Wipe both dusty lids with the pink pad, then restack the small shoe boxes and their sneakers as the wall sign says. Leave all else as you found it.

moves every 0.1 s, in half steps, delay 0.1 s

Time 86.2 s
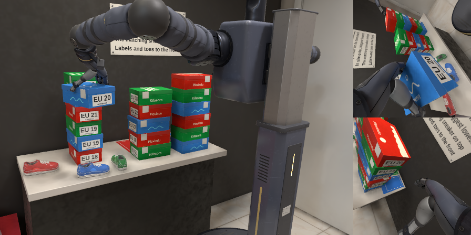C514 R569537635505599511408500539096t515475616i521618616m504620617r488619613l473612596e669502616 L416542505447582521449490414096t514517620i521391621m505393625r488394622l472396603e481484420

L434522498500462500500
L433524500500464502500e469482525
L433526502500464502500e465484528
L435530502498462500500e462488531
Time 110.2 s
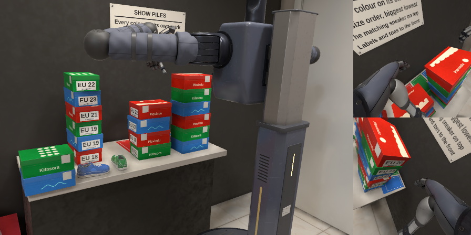C514 R569537635505599511408500539096t515475616i521618616m504620617r488619613l473612596e669502616 L483523585532593517527509404096t515525616i521381616m504381617r487380614l472385594e438499484

L544496532495488513500
L563516546490482519500
L580508557486478521500e523454657
L593492560482476520500e552436677
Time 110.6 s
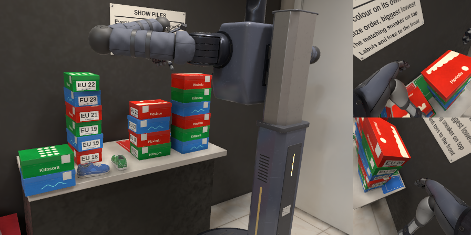C514 R569537635505599512408500539096t515475616i521618616m504620617r488619613l473612596e669502616 L494523593520597514536506407096t515525616i521381616m504381617r487380614l472385594e440492509

L600488554478476519500e576434672
L600496546477476517500e594442654
L582504531482480512500
L559510518487488507500
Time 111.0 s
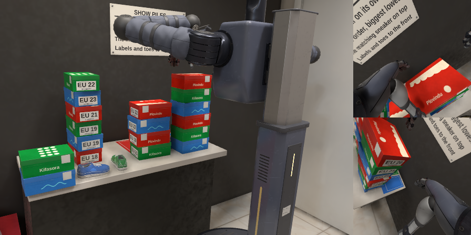C514 R570537635505599511408500539096t515475616i521618616m504620617r488619613l473612596e669502616 L514522604505600501553498415096t515525616i521381616m504381617r488380614l472385594e458480542

L528508508492494502500
hold
L500500498
hold
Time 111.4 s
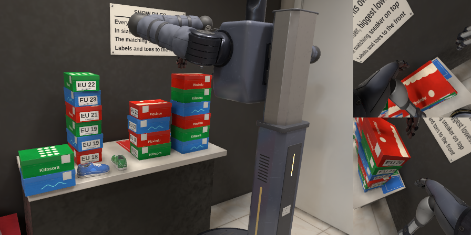C514 R569537635505599511408500539096t515475616i521618616m504620617r488619613l473612596e669502616 L520523605503600496557495418096t515525616i521381616m504381617r488380614l472385594e462480547

L502504500
L500522500
L498540500t500498502i500503503m500503503r500504503l499504503
L498544500t500495503i500504503m500504503r500505503l499505504
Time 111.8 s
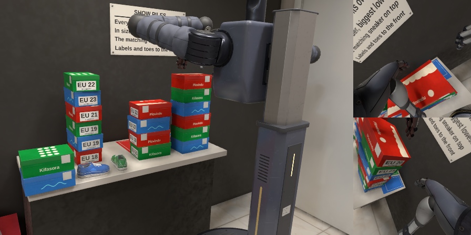C514 R570537635505599511408500539096t515475616i521618616m504620617r488619613l473612596e669502616 L520526605503600496556495418096t515525616i521381616m504381617r488381614l472385594e461482547

L500540500i500505504m500504504r500505503l500505504
L502528500t500496502i500507504m500505503r500505503l500508505
L502518498i500507504m500505503r500505503l500507504
Lt500498501i500503501m500506503r500505503l500505503
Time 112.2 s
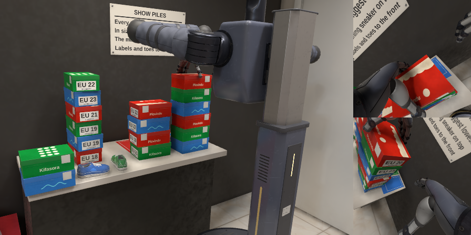C514 R570537635505599511408500539096t515475616i521618616m504620617r488619613l473612596e669502616 L520534605503600496556495418096t515520619i521388621m504388622r488388619l472396602e461486548

L500504498t500502498m500505503r500505503l500498499
Lm500505503r500505502l500497498
Lt500502499m500505501r500505501
Lm500506500r500505500
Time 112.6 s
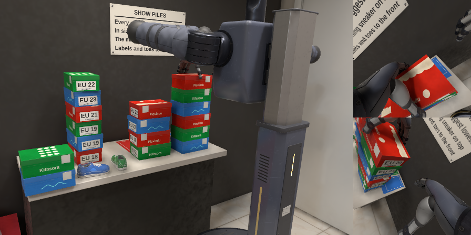C514 R569537635505599511408500539096t515475616i521618616m504620617r488619613l473612596e669502616 L520535605503600496556495418096t515522617i521389621m504393625r488393621l472395602e461486548

Lm500501500r500501500l499500500
L500498498t500493502i500503501m500501500r500501500l499502501
L497488497t500486505i500506502m500502501r500501501
L492476491t500483505i500509503m500505501r500504501
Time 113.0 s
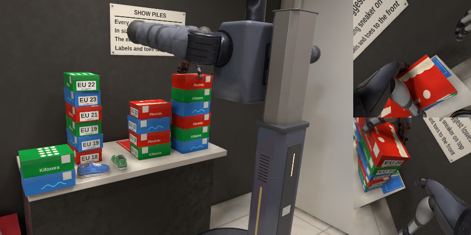C514 R569537635505599511408500539096t515475616i521618616m504620617r488619613l473612596e669502616 L520534605503600496556495417096t516520618i521391622m504395625r488395621l472397603e461486547

L470464476t498486504m500506501l500499500e476476466
L446458456500502500500t496487503i500510504m500510501r500505501l500501500
L428458442500504500500t494489502l500502501
L418466434500504500500m501510501l500498499
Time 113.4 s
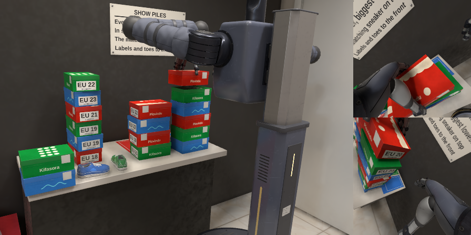C514 R570537635505599511408500539096t515475616i521618616m504620617r488619613l473612596e669502616 L511527598503600496555495417096t517515621i521391622m503395625r487395622l472398603e452482535

L415476430500504500500r501505501l500497498
L417484430l501499499
L419492427498502500500t496490501i500512503l500501501e460512380
L419500427l499502501e469518374
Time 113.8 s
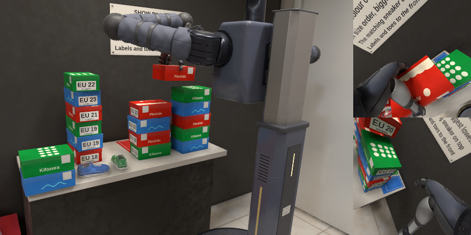C514 R569537635505599511408500539096t515475616i521618616m504620617r488619613l473612596e669502616 L493522583503600496553495416096t515515621i521391622m504395625r488395622l473397603e441485509

L419512427e478528370
L421522427i500509503r500506501l499499499
L423532429t496491502l500497498
L426538430
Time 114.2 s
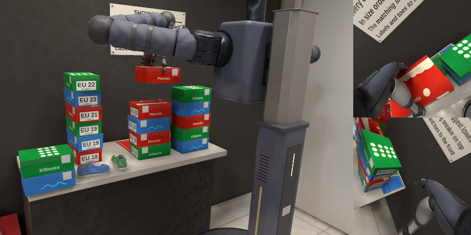C514 R569537635505599511408500539096t515475616i521618616m504620617r488619613l473612596e669502616 L475526566503600496553495415096t515515620i521392622m504395625r488395621l472397602e438492480

L428542432
L428544432
L426546434
L425548436500498500500
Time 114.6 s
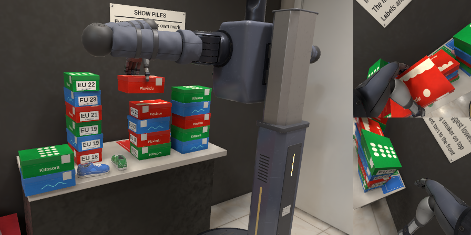C514 R569537635505599511408500539096t515475616i521618616m504620617r488619613l473612596e669502616 L456537549503600495553494415096t514516620i521392623m504395626r488396621l472395601e447499453

L423546437t498491502i499509503l500499500
L423546437
L421544439e545502441
L421542439500498502500l500502501e539502455
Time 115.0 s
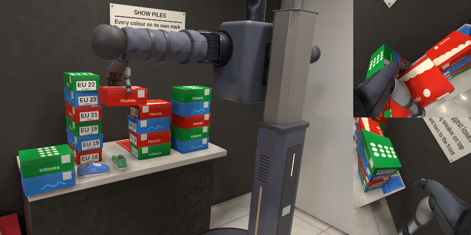C514 R569537635505599511408500539096t515475616i521618616m504620617r488619613l473612596e669502616 L439548535503600495553494416096t514517620i521392623m504395626r487396621l472394601e458499436

L420540440e533502464
L420540440e525500474
L420540440t499491502r501506502l500499499e519500482
L420540440
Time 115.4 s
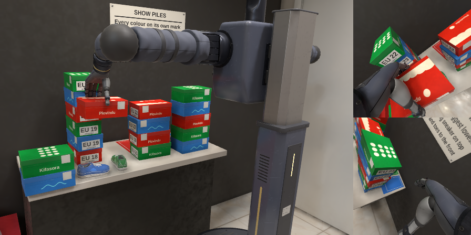C514 R569537635505599511408500539096t515475616i521618616m504620617r488619613l473612596e669502616 L423556523503600496554495416096t514517621i521392623m504395626r487396621l472395602e464499430

L418540440
L418540440
L418542442r500504501l500499500
L418542442
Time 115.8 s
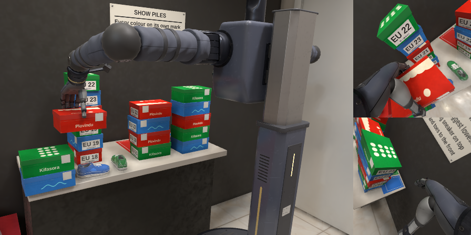C514 R569537635505599511408500539096t515475616i521618616m504620617r488619613l473612596e669502616 L402567508503600496554495416096t515517621i521392623m504395626r488396622l472394601e464499431

L418542442
L423542447i499510503r501505501l500502501
L440538458
L461532472
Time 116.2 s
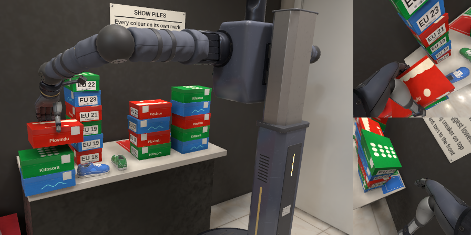C514 R569537635505599511408500539096t515475616i521618616m504620617r488619613l473612596e669502616 L387576497503600496554495416096t515517621i521392623m504395626r488396622l472395601e458500437

L483516485
Lt497491501l499498499
L500498500
hold
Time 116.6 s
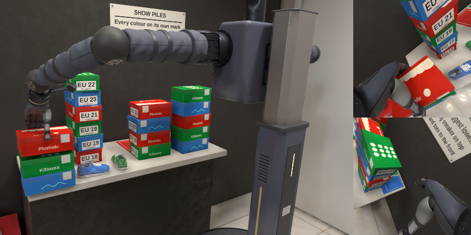C514 R569537635505599511408500539096t515475616i521618616m504620617r488619613l473612596e669502616 L383579495503600496554495416096t515516620i521392623m504395626r488396622l472394601e457501438

Lm501509501l500501501
hold
L500504500500502500500
L498512500500504500500t498494501i499507502m500507501r500504501
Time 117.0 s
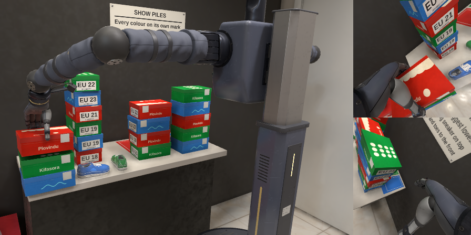C514 R569537635505599511408500539096t515475616i521618616m504620617r488619613l473612596e669502616 L383580495503600496554495416096t515516620i521392623m504396626r488396622l472394601e456501438

L498512502500504500500t499498501i500502501m500502501r500501500
L498506502t500501500i500499500m500499500r500499500l500499499
L500502500t500502499i500498499m500498499r500498499l500497498
L502502500t501502498i500498498m500497498r500497499l500496497
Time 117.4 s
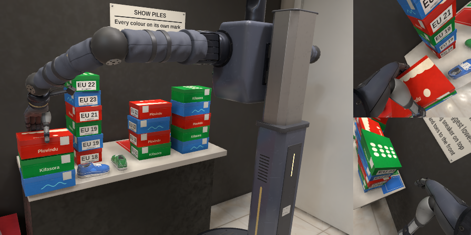C514 R569537635505599511408500539096t515475616i521618616m504620617r488619613l473612596e669502616 L383582495503600496552495415096t516519620i521389622m504394626r488395622l472395602e455501440

Lt501503498i500497498m500496498r500496498l499494496
L500500500t501507496i500492495m500489493r500488493l500490492
Lt498506497m500489493r500489493
Lt497502499r500491495l500495496
